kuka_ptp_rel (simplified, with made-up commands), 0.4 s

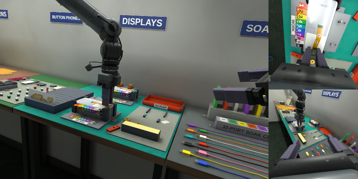R joints -66 48 -24 143 9 6 154, 173 -89 250, 69 68 -26, 72 -58 38, 94. L joints 68 59 -107 111 -60 -22 42, 345 306 78, 0 0 -100, 100 -9 0, 20. Torso joints 592. Base. Camera -270 28 316, 93 26 -25, 29 -95 10

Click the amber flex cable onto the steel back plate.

L: PTP_REL {A1 -1.13, A2 -0.85, A3 -0.23, A4 -1.55, A5 1.39, A6 -0.31, A7 -0.91}
